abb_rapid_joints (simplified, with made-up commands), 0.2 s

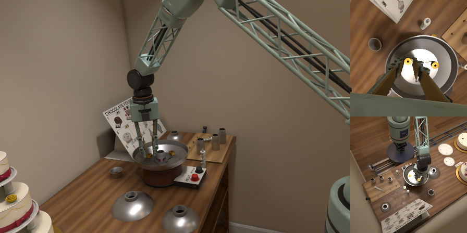R joints 17 46 94 0 40 -138, 829 -245 123, 0 0 -100, -86 -52 0, 32. Torso joints 103. Camera 286 709 665, 37 -87 -33, -93 -36 -7
MoveAbsJ [17.0,45.7,94.2,-0.1,39.8,-138.0], v10, fine, tool0;
g_MoveTo 31.6;
Set_torso [102.6];

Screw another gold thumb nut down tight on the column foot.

MoveAbsJ [16.9,45.7,94.2,0.1,39.8,-159.1], v20, fine, tool0;
